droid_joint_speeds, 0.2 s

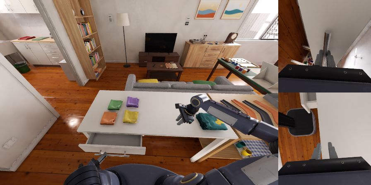R joints 62 47 77 105 -54 73 -59, 428 -256 1002, -1 24 -97, 100 1 0, 22. L joints 130 94 41 111 2 33 -58, 260 278 757, 84 -49 -22, 25 0 97, 12. Torso joints 575. Base. Camera 55 5 1596, 75 4 -66, 5 -100 0

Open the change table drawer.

[0.00, 0.00, 0.00, 0.00, 0.00, 0.00, 0.00, 0.80, 0.00, -0.07, -0.09, 0.00, 0.15, 0.06, -0.17, 1.00, 0.001, 0.000, 0.000, 0.00]
